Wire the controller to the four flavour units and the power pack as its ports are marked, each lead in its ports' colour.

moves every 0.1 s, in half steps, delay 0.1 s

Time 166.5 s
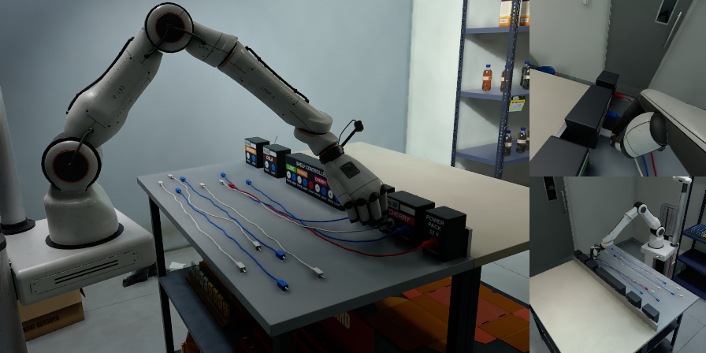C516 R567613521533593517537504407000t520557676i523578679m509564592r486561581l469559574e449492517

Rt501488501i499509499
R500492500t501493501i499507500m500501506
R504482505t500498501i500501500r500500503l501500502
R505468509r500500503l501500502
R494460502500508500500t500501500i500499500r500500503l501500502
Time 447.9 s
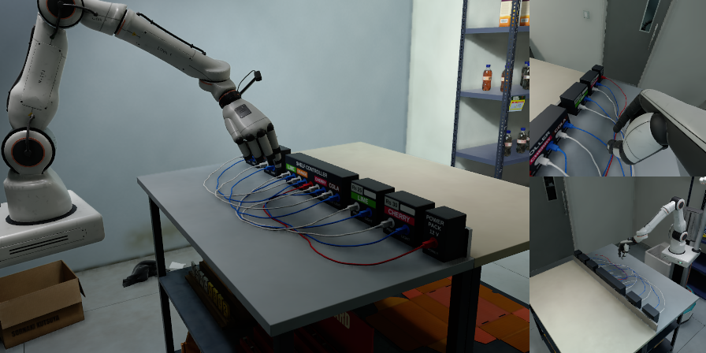C516 R504583565533593518538504407007t522546677i522587678m509562605r486557594l470556585e380476550

hold
hold
hold
hold
hold
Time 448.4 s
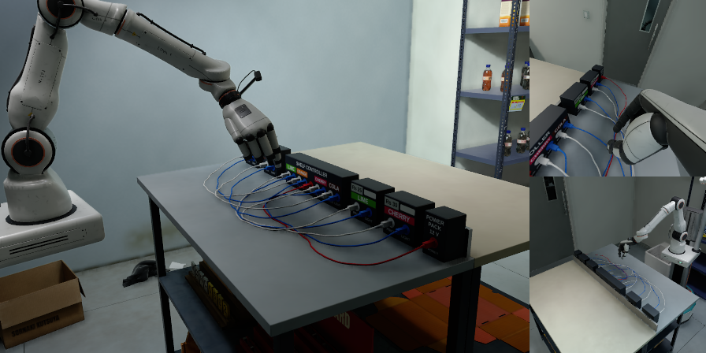C516 R504583565533593518538504407007t522546677i522587678m509562605r486557594l470556585e380476550

done
